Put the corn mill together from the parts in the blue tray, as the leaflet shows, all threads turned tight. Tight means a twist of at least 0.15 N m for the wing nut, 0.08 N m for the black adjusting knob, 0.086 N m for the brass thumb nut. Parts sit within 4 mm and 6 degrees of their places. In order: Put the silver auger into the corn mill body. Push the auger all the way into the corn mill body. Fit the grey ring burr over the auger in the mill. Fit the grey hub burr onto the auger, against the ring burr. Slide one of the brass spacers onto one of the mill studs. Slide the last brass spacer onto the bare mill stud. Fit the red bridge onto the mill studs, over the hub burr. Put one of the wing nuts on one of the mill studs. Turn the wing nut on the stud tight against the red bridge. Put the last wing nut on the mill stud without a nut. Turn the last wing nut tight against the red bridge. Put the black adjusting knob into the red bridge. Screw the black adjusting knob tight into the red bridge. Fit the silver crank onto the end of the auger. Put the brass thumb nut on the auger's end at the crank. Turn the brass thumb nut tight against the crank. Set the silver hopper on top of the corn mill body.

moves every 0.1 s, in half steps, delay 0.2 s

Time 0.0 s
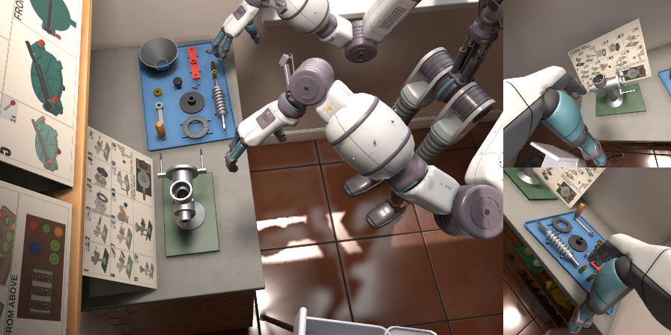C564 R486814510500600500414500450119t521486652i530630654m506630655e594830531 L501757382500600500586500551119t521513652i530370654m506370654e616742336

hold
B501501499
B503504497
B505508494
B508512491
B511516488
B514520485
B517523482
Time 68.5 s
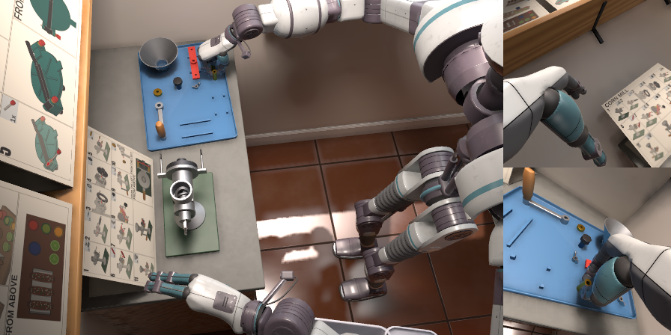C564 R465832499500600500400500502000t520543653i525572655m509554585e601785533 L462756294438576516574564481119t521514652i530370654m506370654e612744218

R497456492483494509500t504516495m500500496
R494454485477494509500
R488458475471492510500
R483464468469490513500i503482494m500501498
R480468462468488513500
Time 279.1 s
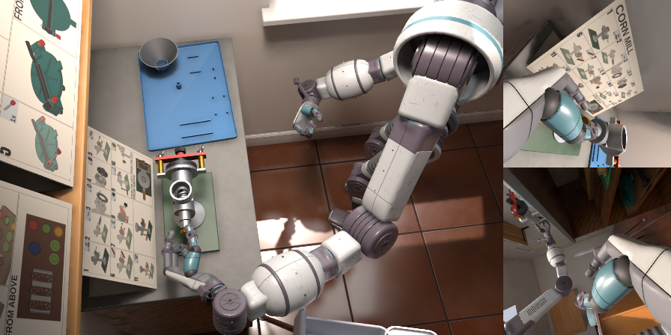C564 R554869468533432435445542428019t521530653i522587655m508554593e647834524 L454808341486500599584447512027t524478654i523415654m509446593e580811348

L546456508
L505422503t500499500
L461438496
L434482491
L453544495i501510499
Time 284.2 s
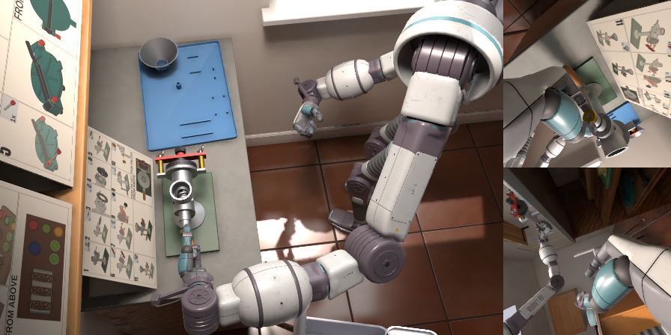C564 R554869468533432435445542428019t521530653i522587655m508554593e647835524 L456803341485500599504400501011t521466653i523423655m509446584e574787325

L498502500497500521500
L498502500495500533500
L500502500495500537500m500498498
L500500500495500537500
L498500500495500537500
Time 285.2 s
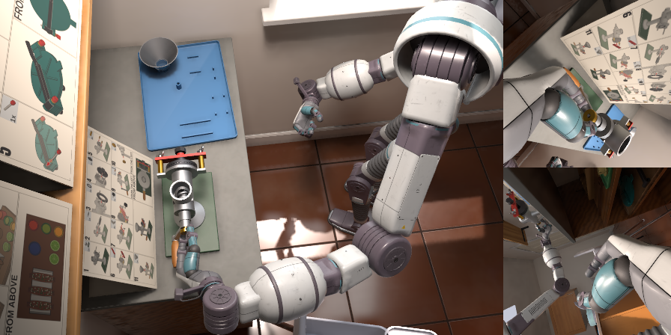C564 R554869468533432435445542428019t521530653i522587655m508554593e647835524 L456804341485501599550414508012t523465653i523423655m509444578e583800334

L498498500495498537500
L498498500497498537500
L498498500497500537500
L496496501495500537500t500474491i505527490
L496494499496500539500
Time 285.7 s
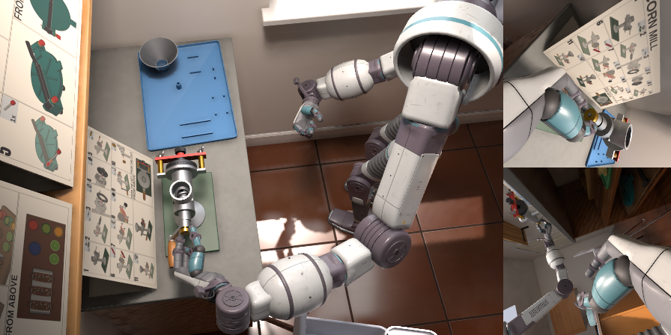C564 R554869468533432435445542428019t521530653i522587655m508554593e647835524 L456804341485500599575435512010t523463653i523422655m509444578e586808343

L496494501496500539500
L496494501495500537500
L498494500497500537500
L498494500498500539500
L498494500496500539500
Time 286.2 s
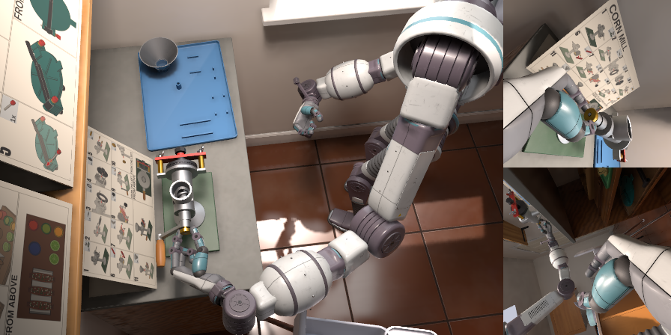C564 R554869468533432435445542428019t521530653i522587655m508554593e647835524 L456804341485501599593466514009t522463653i524422655m509444578e584814352

L498492500496500539500
L500490500497500533500
hold
hold
hold
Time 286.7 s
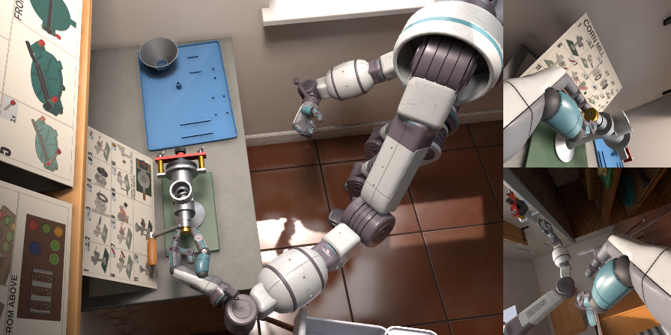C564 R554869468533432435445542428019t521530653i522587655m508554593e647835524 L455804341485500599599492515009t522463653i523422655m509444578e580818359

hold
L502492502502500488500
L502494502504500473500
L504494501505500467500
L504496499505500465500
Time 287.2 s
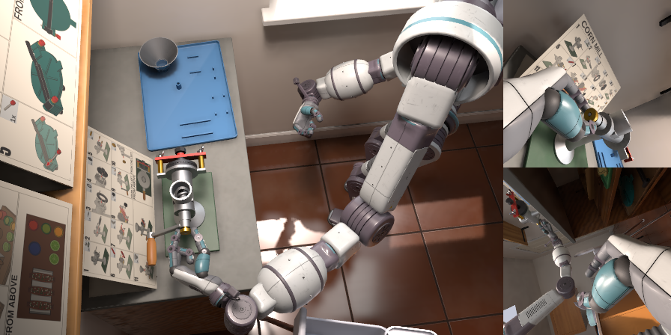C564 R554869468533432435445542428019t521530653i522587655m508554593e647835524 L455804341485500599597482515009t521463653i523422655m509444578e582817356

L504496499505500465500
L502496500505500465500
L502496500505500465500t505476492
L504498499505500463500
L504498499505500463500
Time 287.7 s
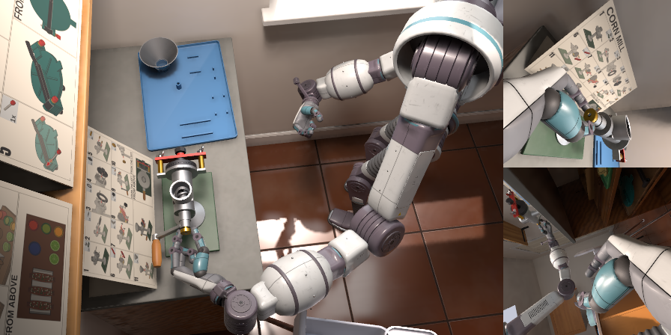C564 R554869468533432435445542428019t521530653i522587655m508554593e647834524 L456804341485500599586451513009t518462653i524422655m509444578e586812347

L504498499505502463500
L504496499505502465500
L504496499505500465500
L502498500505500465500
L502496500505502465500
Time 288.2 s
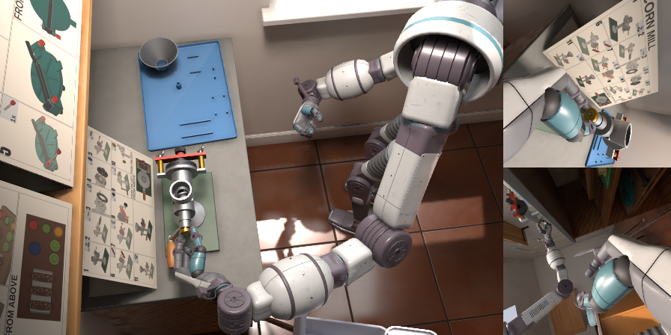C564 R554869468533432435445542428019t521530653i522587655m508554593e647835524 L457804341484500599565425510009t521462653i524422655m509444578e586804338

L504498499505502463500
L504496499505500463500
L504496499505500465500
L502496500505502467500t505476492
L502496500503502477500
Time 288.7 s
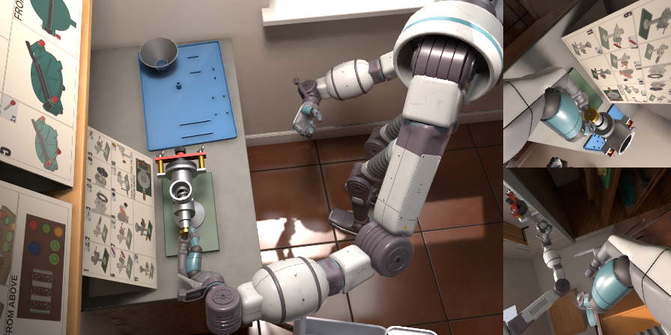C564 R554869468533432435445542428019t521530653i522587655m508554593e647835524 L457804341484500599536407506009t520462653i525422655m509444578e583796330

hold
hold
Lt504482495i502522492
Lt504490498i501515496m500500499
L500498500t504491498i502514496
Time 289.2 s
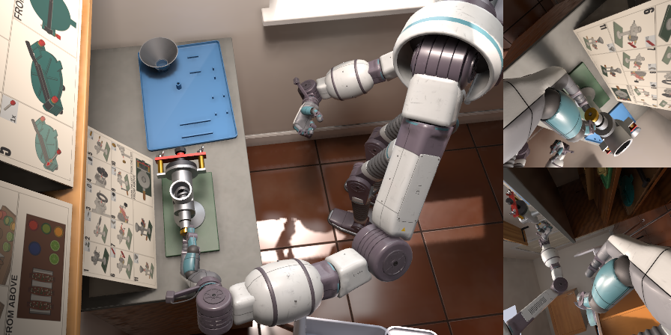C564 R554869468533432435445542428019t521530653i522587655m508554593e647835524 L457803341485501599527404505009t521462653i524422655m509444578e581793328

Li502514496
L500496502m500500501
hold
hold
hold
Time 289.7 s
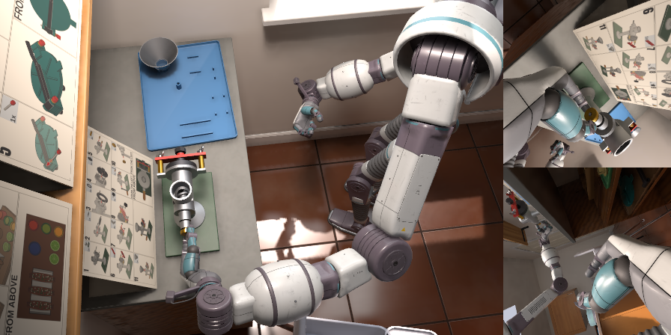C564 R554869468533432435445542428019t521530653i522587655m508554593e647835524 L457803341485501599527404505010t522463653i523422655m509444578e581793328

L500496500504500487500
L500496500504500475500
L500494500506500469500
L500496500505500467500e477464479
L502496502505500467500e480454471
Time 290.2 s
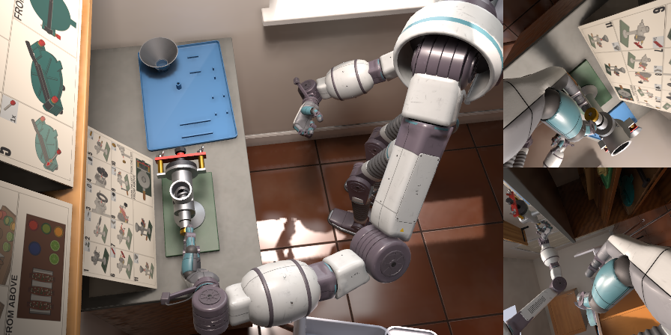C564 R554869468533432435445542428019t521530653i522587655m508554593e647835524 L457803341485500599513401502010t523463653i523422655m509444579e578790326

L502496500504500471500t501488497i503515495e481446464
L500496500501500482500t501486496i503518494
Lt500483495i503521493
L500498500t501481494i504523492
Lt501478493i504525491
